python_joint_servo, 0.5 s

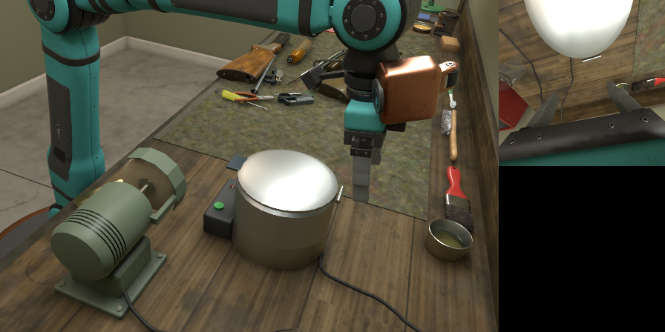R joints 11 4 81 2 83 -8, 727 -119 204, 21 -1 -98, 4 100 0, 90. Camera 712 -627 540, -25 77 -58, 93 36 9
arm.servo_j([0.185, 0.066, 1.418, 0.026, 1.446, -0.147])
arm.gripper.move(0.090)

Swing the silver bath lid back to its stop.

arm.servo_j([0.219, -0.259, 1.787, 0.084, 1.104, -0.173])
arm.gripper.move(0.073)
